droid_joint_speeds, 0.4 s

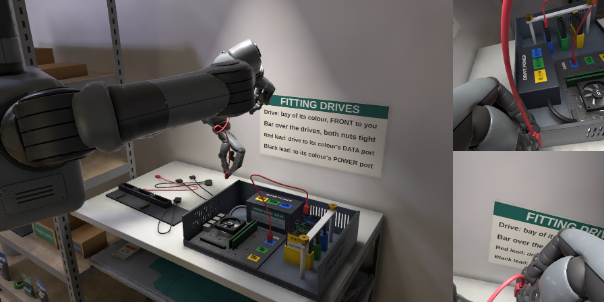R joints 92 27 -76 71 69 -53 71, 713 131 368, -2 37 -93, 99 12 3, 0, tips 17 39 123, 24 55 126, 6 44 120, -14 43 56. L joints 47 27 -17 62 65 -88 -27, 649 190 145, -35 -5 -94, -61 77 18, 0, tips 16 -41 122, 24 -57 126, 6 -45 120, -13 -41 59. Torso joints 712. Base. Camera 10 -790 636, 51 79 -34, 83 -55 -3

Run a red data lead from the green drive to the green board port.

[-0.12, 0.10, 0.00, -0.10, -0.02, 0.09, -0.11, 1.00, 0.000, 0.000, 0.000, 0.000, 0.000, 0.000, 0.000, 0.000, 0.000, 0.000, 0.000, 0.000, -0.55, -0.01, 0.18, 0.88, -0.53, 0.23, 1.03, 1.00, -0.002, -0.005, -0.005, 0.000, -0.002, 0.003, 0.000, 0.000, 0.000, 0.000, 0.000, 0.000, 0.001, 0.000, 0.000, 0.000]
